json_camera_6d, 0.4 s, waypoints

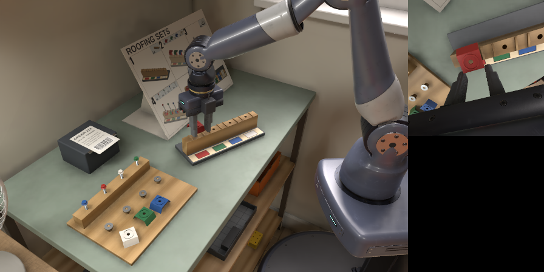R -9 -18 962, -1 79 61, 83 -33 44, 33. Base. Camera 672, 1 -79 -61
{"arm": {"position": [-0.009, -0.018, 0.962], "rotation": [-0.551, -0.516, 0.656, 0.835, -0.327, 0.444], "gripper": 0.033}, "base": [0.000, 0.000, 0.000]}

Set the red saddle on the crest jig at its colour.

{"arm": {"position": [-0.007, 0.002, 0.974], "rotation": [-0.538, -0.523, 0.660, 0.840, -0.400, 0.368], "gripper": 0.028}, "base": [0.000, 0.000, 0.000]}
